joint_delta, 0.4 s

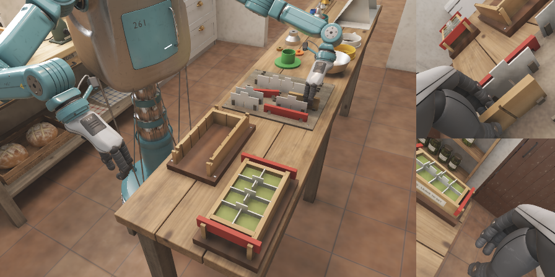R joints 43 61 -26 96 62 -69 10, 538 -408 1002, 0 0 -100, 99 15 0, 22, tips 15 28 125, 24 66 126, 7 65 125. L joints 66 28 -53 28 97 -73 -89, 583 311 846, 0 0 -100, -29 96 0, 15, tips 15 -31 124, 24 -62 126, 7 -60 126. Torso joints 343. Base. Camera 1052 -586 1479, -58 51 -63, 69 72 -6

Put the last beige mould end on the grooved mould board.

R500500500500500500500501t500500500i500500500m500500500 L500500500499500500500492t500500500i500509500m499504499 B500500500
